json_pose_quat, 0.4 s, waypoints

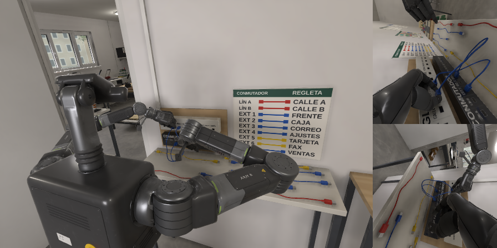R 459 -99 1024, 60 -22 -77, 34 94 0, 9, tips 15 30 125, 15 64 126, 6 43 74, -10 40 66, -22 39 60. L 643 103 1049, 70 -7 -71, 6 100 -3, 2, tips 18 -36 124, 16 -61 126, 7 -45 63, -11 -43 56, -22 -41 51. Base. Camera -257 -414 1456, 84 40 -36, 39 -92 -10
{"right": {"position": [0.459, -0.099, 1.024], "rotation": [0.336, 0.164, 0.926, -0.058], "gripper": 0.009, "thumb": [0.015, 0.030, 0.125], "index": [0.015, 0.064, 0.126], "middle": [0.006, 0.043, 0.074], "ring": [-0.010, 0.040, 0.066], "little": [-0.022, 0.039, 0.060]}, "left": {"position": [0.643, 0.103, 1.049], "rotation": [0.379, 0.023, 0.925, -0.027], "gripper": 0.002, "thumb": [0.018, -0.036, 0.124], "index": [0.016, -0.061, 0.126], "middle": [0.007, -0.045, 0.063], "ring": [-0.011, -0.043, 0.056], "little": [-0.022, -0.041, 0.051]}, "base": [0.000, 0.000, 0.000]}

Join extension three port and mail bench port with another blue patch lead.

{"right": {"position": [0.460, -0.098, 1.024], "thumb": [0.015, 0.030, 0.124], "index": [0.015, 0.064, 0.125], "little": [-0.021, 0.039, 0.059]}, "left": {"position": [0.640, 0.103, 1.048], "rotation": [0.382, 0.021, 0.923, -0.028], "gripper": 0.009, "thumb": [0.018, -0.030, 0.123], "index": [0.015, -0.066, 0.126], "middle": [0.007, -0.045, 0.065], "ring": [-0.011, -0.042, 0.057], "little": [-0.022, -0.040, 0.052]}}
